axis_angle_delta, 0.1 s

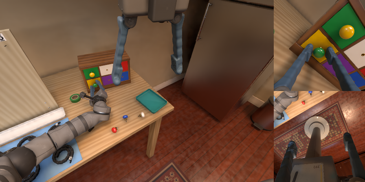R 327 -94 1255, 0 0 -100, 5 -100 0, 124. L 763 98 871, 98 14 -12, 19 -77 61, 35. Camera 100 -18 1430, 70 -16 -70, -22 -98 0

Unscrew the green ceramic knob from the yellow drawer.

right position: 0.0 0.0 0.0
left position: -0.1 0.0 0.0; rotation: 0.98 0.15 -0.12 33.0
